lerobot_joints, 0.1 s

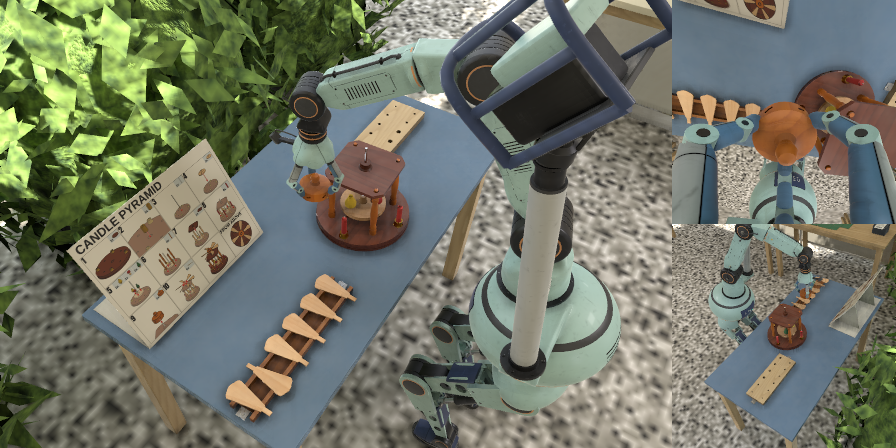R joints -15 12 95 -4 62 125, 451 118 251, 1 -1 -100, -31 -95 1, 60, tips 0 -36 145, 34 19 147, -33 20 146. Torso joints 195. Base. Camera -83 868 1186, 35 -55 -76, -84 -54 1
{"j1.pos": -15.3, "j2.pos": 12.3, "j3.pos": 95.3, "j4.pos": -3.9, "j5.pos": 62.1, "j6.pos": 125.1, "grip.pos": 42, "thumb_x.pos": 0.0, "thumb_y.pos": -35.5, "thumb_z.pos": 145.1, "index_x.pos": 33.8, "index_y.pos": 19.3, "index_z.pos": 146.8, "middle_x.pos": -33.0, "middle_y.pos": 20.5, "middle_z.pos": 146.5, "t1.pos": 194.6, "forward.pos": 0.0, "left.pos": 0.0, "turn_left.pos": 0.0}

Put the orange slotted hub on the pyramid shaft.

{"j1.pos": -8.7, "j2.pos": 7.9, "j3.pos": 97.5, "j4.pos": -2.9, "j5.pos": 64.7, "j6.pos": 120.3, "grip.pos": 31, "thumb_x.pos": 0.0, "thumb_y.pos": -16.9, "thumb_z.pos": 139.1, "index_x.pos": 4.9, "index_y.pos": 3.1, "index_z.pos": 133.8, "middle_x.pos": -6.0, "middle_y.pos": 3.3, "middle_z.pos": 134.5, "t1.pos": 194.6, "forward.pos": 0.0, "left.pos": 0.0, "turn_left.pos": 0.0}
